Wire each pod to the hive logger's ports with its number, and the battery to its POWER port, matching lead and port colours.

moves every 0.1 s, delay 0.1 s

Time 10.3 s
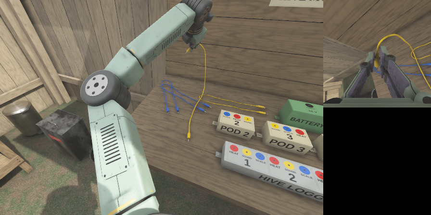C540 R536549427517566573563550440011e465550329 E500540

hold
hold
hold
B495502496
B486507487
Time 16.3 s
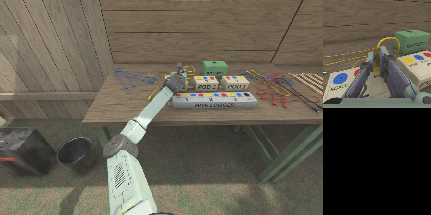C540 R532598456532516593595500468011e464611327 E500540

hold
R499506501498500500500
R500511501497500501500
R500516501496500501500
R500520501496499501500
R500520501496499501500
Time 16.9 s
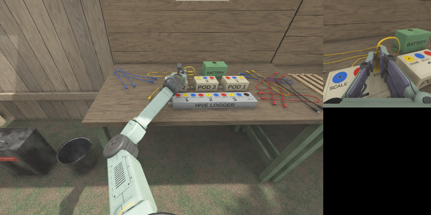C540 R532599457532518593594500467011e464611327 E500540

R500518501
R500507501498500500500
R499499501501500500500e497498500
R499497501
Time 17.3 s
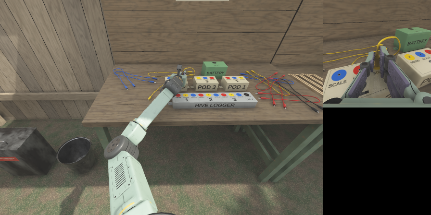C540 R532600456532518593595499468011e464613327 E500540

hold
hold
R500497500501500500515
hold
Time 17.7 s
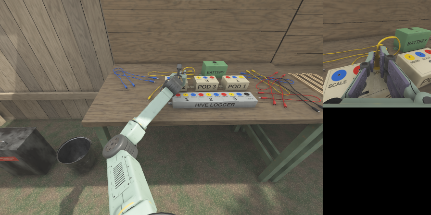C540 R532600456532518593595500467011e463611326 E500540

hold
hold
hold
hold
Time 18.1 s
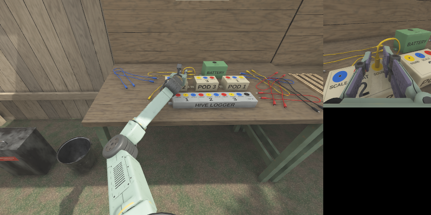C540 R532599456532517593595500467026e463611327 E500540

hold
hold
R496496489
R491489476
R484480462498500500500
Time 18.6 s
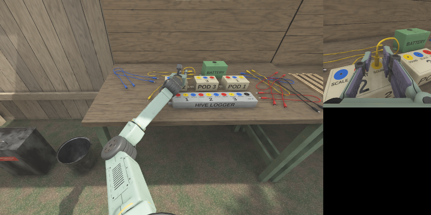C540 R531598453532517593595500467026e462612326 E500540

R481473455494500502500e466489483
R478468455488500504500e464468489
R479465461483500506500e469449497
R481466473478500508500e482438506
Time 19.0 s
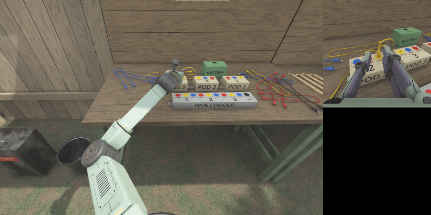C540 R523587435531529591595499468026e449608319 E500540

R483466485476500509500e495432511
R486467495477501508500e508438514
R488469501481501506500
R489471503489500504500
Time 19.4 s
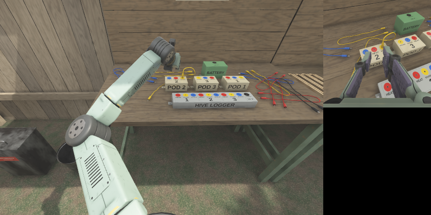C540 R516573430526559576595500468026e446582323 E500540

R489474504
R492485503
hold
R500501501500500500500
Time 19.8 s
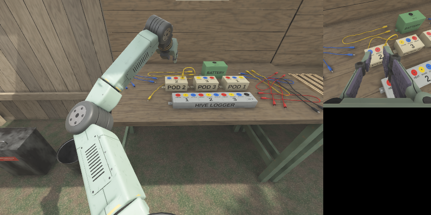C540 R512564431524564572595500468026e450571325 E500540

R500500500
R499500499
R492503493500500499500
R485507485500499499500
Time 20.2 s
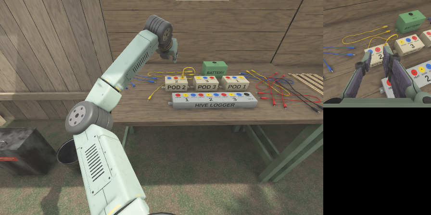C540 R512564431525564572595500468026e449571325 E500540

R482509471499498498500
R485510457498497497500
R491510449495497498500
R497509448492498500500
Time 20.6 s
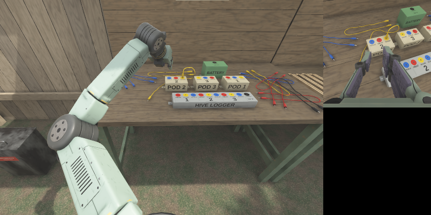C540 R505568416524565572596497471026e439577318 E500540

R501508447487498501500
R504508446483498502500
R506509447482498503500
R507509447481498504500
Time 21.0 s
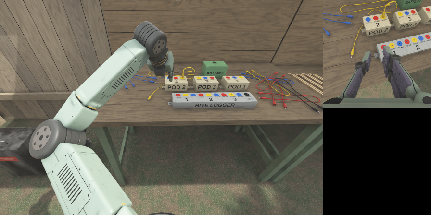C540 R506572394521577560597493475026e433575311 E500540

R508509451482499504500e500475496
R508509456483499504500e497466490
R507509461485498504500e498465489
R506508468487499503500e500471491
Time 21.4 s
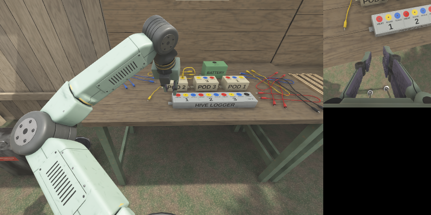C540 R509576374515590540598493479026e432565308 E500540

R504505482492500502500e502483496
Re501494499
R501500499498500500500
hold
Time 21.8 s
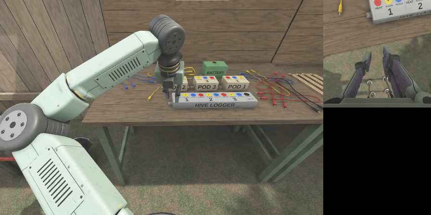C540 R510578367512594532598494481026e432557306 E500540

hold
B501500500
B505502500
B514505501
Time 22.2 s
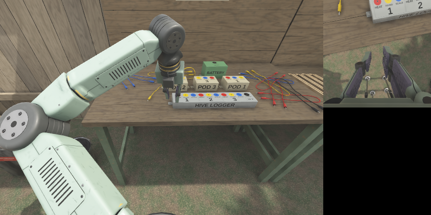C540 R510577367512594531598494481026e432557306 E500540

B524509501
B535512501
B543515502
B550518502
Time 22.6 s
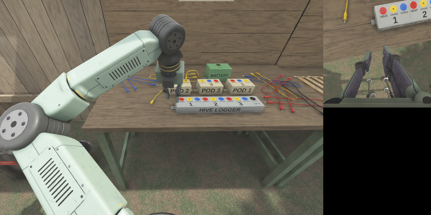C540 R510577367512594531598494481026e433557304 E500540

B556520502
B560521502
B562522503
R500500500 B564523503
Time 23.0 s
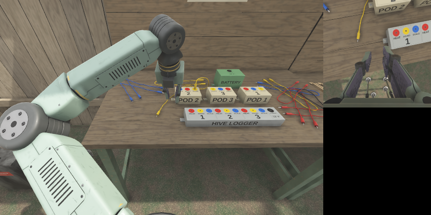C540 R510578367512594531598494481026e433557303 E500540

B564523503
B561522502
B558521502
B551518502
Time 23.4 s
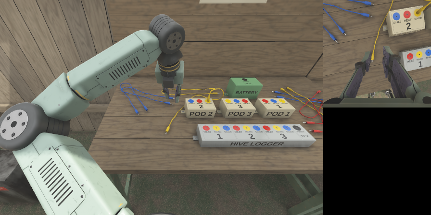C540 R510578367512594531598494481026e433557303 E500540

B544516502
B536513501
B528510501
B518506501
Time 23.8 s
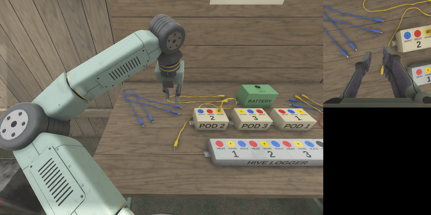C540 R510578367512594531598494481026e433557304 E500540

hold
hold
hold
hold
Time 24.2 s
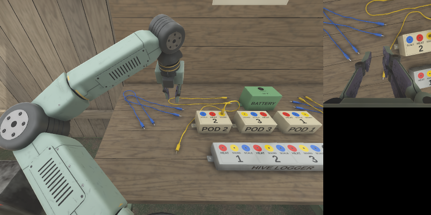C540 R510577367512594531598494481026e432557306 E500540

hold
hold
hold
R504506483493499502500e503491500
R509514466485499504500e505479497
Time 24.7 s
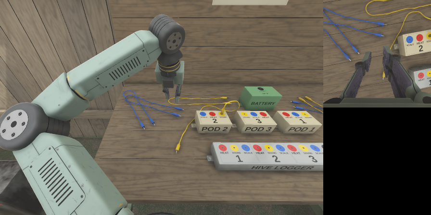C540 R510578367512594531598494481026e432557306 E500540

R512523457479500507500e510481503
R513530455475500508500
R511535464475500508500
R508535476479501506500e515501516
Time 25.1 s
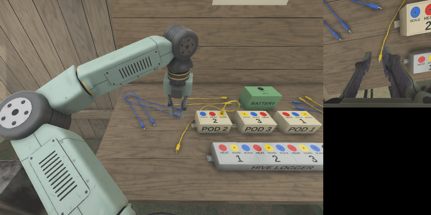C540 R515587350503600503598497483026e436551308 E500540

R506533486487501504500e508496507
R503527494e504498503
R501516498499500500500e500502501
hold
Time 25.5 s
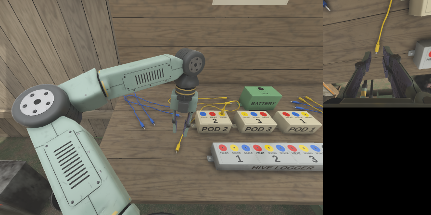C540 R518601343497599484598501482026e440551312 E500540

hold
R500499500500500500500
R500502500500501500500
R501516498500507500500
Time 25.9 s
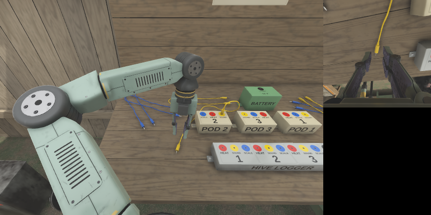C540 R518602343497599483598500482026e440551312 E500540

R502530496500513500500
R501533497500512500500
R501528498500509500500
R500520499
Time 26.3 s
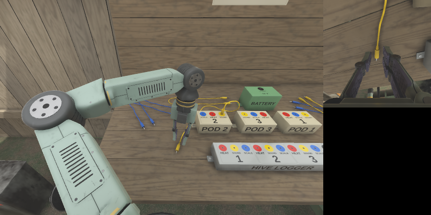C540 R518612342494598484595500469026e440556314 E500540

R500514500
R500507500
R500502500
hold
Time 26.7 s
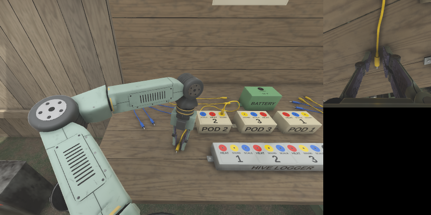C540 R518618342494598484594500465026e440560315 E500540

hold
R500501500500500500474
hold
hold
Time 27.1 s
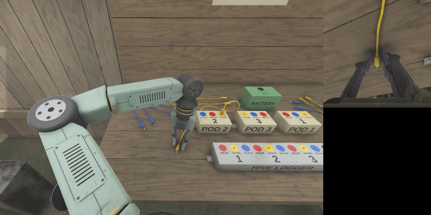C540 R518618342494599484594500465023e439560315 E500540

hold
hold
hold
hold
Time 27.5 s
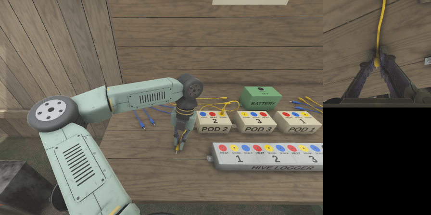C540 R518619342494599484594500465011e439560315 E500540

hold
hold
hold
R501488501
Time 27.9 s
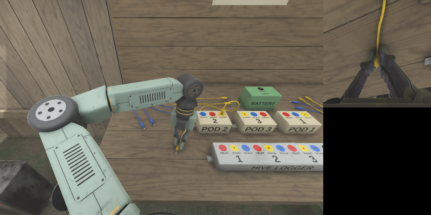C540 R518619342494599484594500465011e439560315 E500540

R502474502
R505460507503500501500
R510452513506498502500
R518452522512496502500
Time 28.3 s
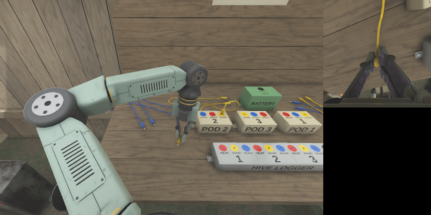C540 R520606344493599487594502466011e441554315 E500540

R524457529517495503500
R529463535520494503500
R532469538520494502500e533479511
R535473541520495502500e535495519
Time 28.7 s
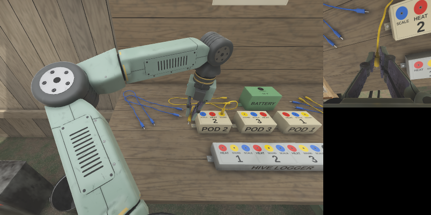C540 R530588357489599510596513475011e452540317 E500540

R535478541519495501500e536496518
R537481543519495500500e538496517
R537483542519495500500e538502518
R539485542519496500500e540502516
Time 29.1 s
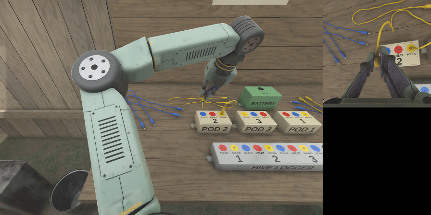C540 R546578375486593535597520487011e468537324 E500540

R540487543519496500500e541500512
R541487543519496499500e543508514
R542489542519496499500e543511512
R542493540519497498500
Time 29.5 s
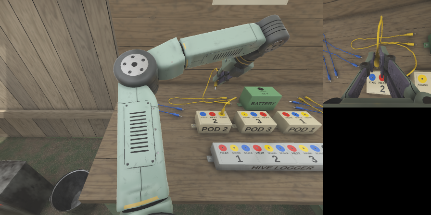C540 R563572393483581557598521499011e486539331 E500540

R544494539520497498500
R543495535519498498500e542517507
R538499530517498498500e537520506
R533503525516498498500e532516503
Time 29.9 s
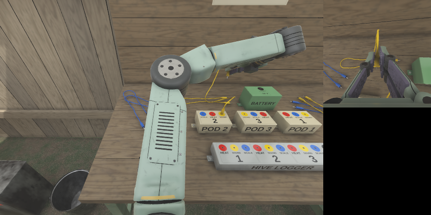C540 R581569408482564575598517509011e505543334 E500540

R530503520515499498500
R518503511509500499500
hold
hold
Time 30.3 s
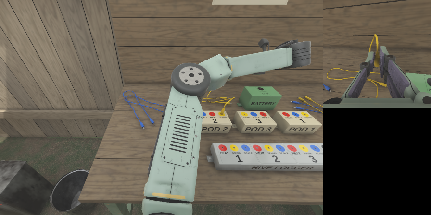C540 R591569415481551584598514513011e517548334 E500540

hold
hold
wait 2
R500501500
hold
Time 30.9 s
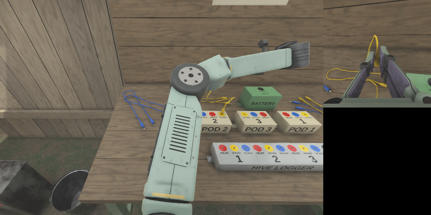C540 R591570415482551584598513513011e517548334 E500540

hold
hold
B497500500
B490502500
B479504500
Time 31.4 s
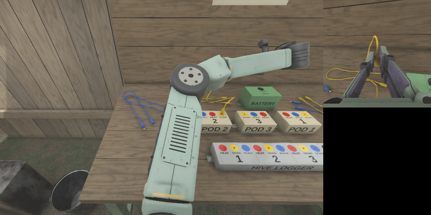C540 R591570415482551584598514513011e517548334 E500540

B468506499
B458508499
B450509499
B443510499
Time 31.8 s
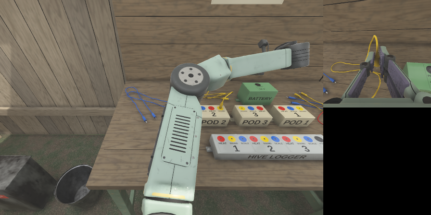C540 R591570415482551584598514513011e517548334 E500540

B438511499
B435512499
B435512499
B434512499
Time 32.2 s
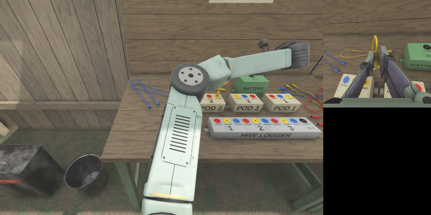C540 R591570415482551584598514513011e517548334 E500540

B438512499
B443511499
B450509499
B456508499
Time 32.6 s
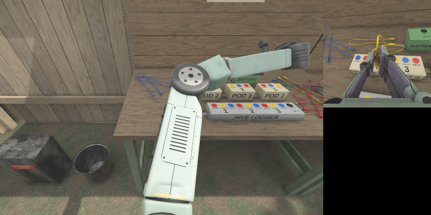C540 R591570415482551584598513513011e517548335 E500540

B466506499
B476505500
B487502500
hold
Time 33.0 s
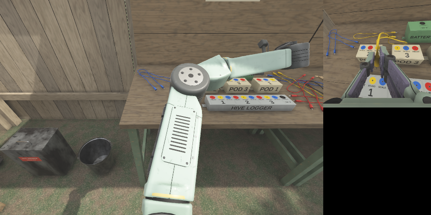C540 R591570415482551584598513513011e517548335 E500540

hold
hold
hold
hold
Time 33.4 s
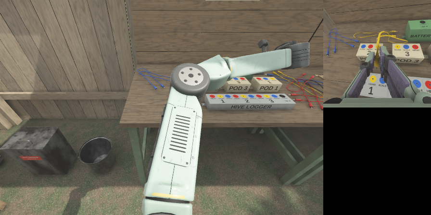C540 R591570415482551584598514513011e517548334 E500540

hold
hold
R512503506506499499500
R526507511512499498500
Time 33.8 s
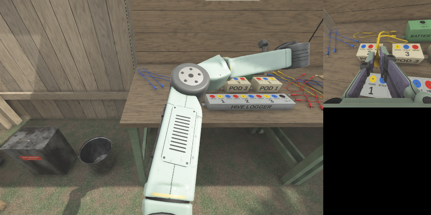C540 R591570416482550584598513513011e517548334 E500540

R536516511517499497500
R538521507521499496500
R535529498520500496500
R528534489517500497500e525517494
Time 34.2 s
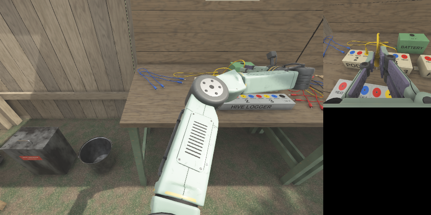C540 R606577419481528594598505518011e530556333 E500540

R519534485510500498500e521505492
R513531484e515502493
R507525486
R504519489
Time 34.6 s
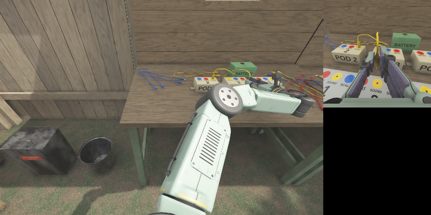C540 R613591413482517597598500518011e539560330 E500540

R502511493
hold
R500500500
hold
hold
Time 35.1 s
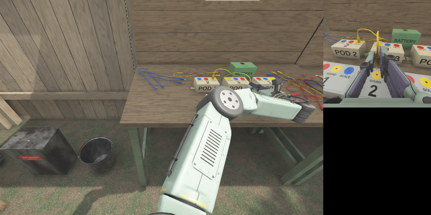C540 R614595411482517597598500518011e540562330 E500540

hold
hold
R500499501
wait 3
R499506500501500499500
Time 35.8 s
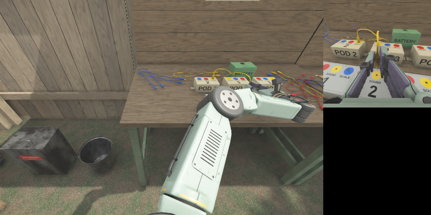C540 R614595411482517597598500518011e540562330 E500540

R499513500501500498500
R499515500
R500512500
R500509499
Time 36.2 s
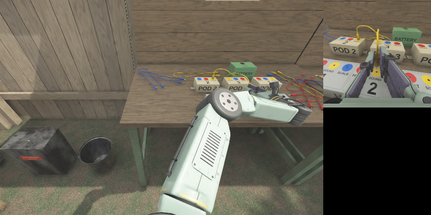C540 R614599411482517597598498518011e540565331 E500540

R500508500
R500505500
hold
hold
